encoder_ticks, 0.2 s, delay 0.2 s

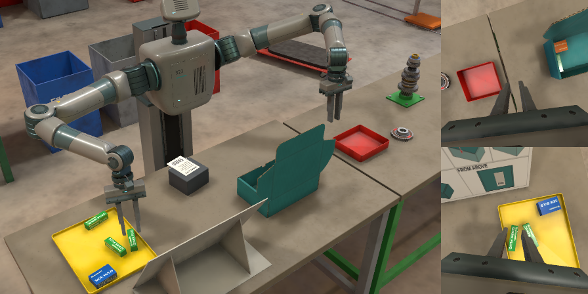R joints 107 79 -112 108 -100 74 -129, 557 -547 87, 24 -9 -97, -35 -94 0, 38. L joints 125 53 -121 101 106 -79 34, 611 365 209, 10 -1 -100, -13 -99 -1, 24. Torso joints 635. Base. Camera 1700 -1024 1266, -66 49 -57, 60 80 -1
3269,2945,774,3278,906,2896,581,38,3465,2654,667,3200,3249,1146,2437,24,635,0,0,2048

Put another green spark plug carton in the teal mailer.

3219,2940,758,3274,875,2839,598,31,3465,2654,666,3200,3248,1146,2438,24,635,0,0,2048
